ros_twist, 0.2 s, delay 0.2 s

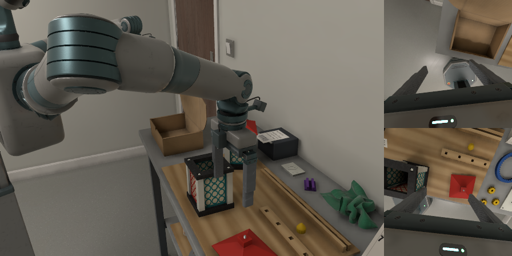R 347 -623 169, 0 1 -100, -26 -97 -1, 128. L 537 122 238, 0 0 -100, 0 -100 0, 128. Base. Camera -146 -1098 633, 57 72 -40, 77 -64 -5

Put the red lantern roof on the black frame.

right_twist: {linear: {x: -0.016, y: -0.051, z: -0.113}, angular: {x: -0.01, y: 0.00, z: 0.03}}
right_gripper: {position: 0.128}
left_twist: {linear: {x: 0.000, y: 0.000, z: 0.000}, angular: {x: 0.00, y: 0.00, z: 0.00}}
left_gripper: {position: 0.128}
cmd_vel: {linear: {x: 0.000, y: 0.000}, angular: {z: 0.00}}
